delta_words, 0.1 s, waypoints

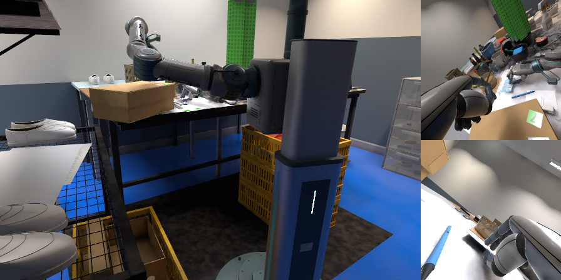R -152 265 1546, -51 72 47, -53 -69 49, 10, tips 15 38 120, 23 64 123, 6 63 123, -8 29 69, -17 30 60. L -269 83 1333, 8 99 15, -12 15 -98, 0, tips 33 -78 94, 29 -110 116, 6 -29 74, -8 -26 69, -19 -28 64. Camera 1083, 0 32 95, 100 -1 0

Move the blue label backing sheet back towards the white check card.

R down 1 tipaway 0 open 9t499491501i501499500m500502500r500501505l500501504 L up 1 tipaway 0t500499500i500500500m500501500r500500499l500499502
